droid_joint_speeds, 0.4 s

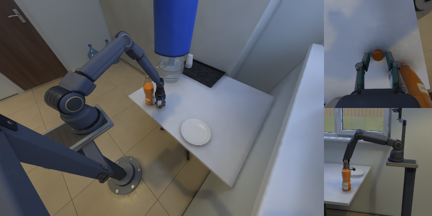R joints -19 72 -26 91 55 31 -102, 550 0 24, 0 0 -100, -88 48 0, 44. Camera 163 -406 693, 44 44 -78, 71 -71 0

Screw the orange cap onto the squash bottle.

[0.01, 0.03, 0.01, -0.03, 0.00, -0.01, 0.01, 0.96]
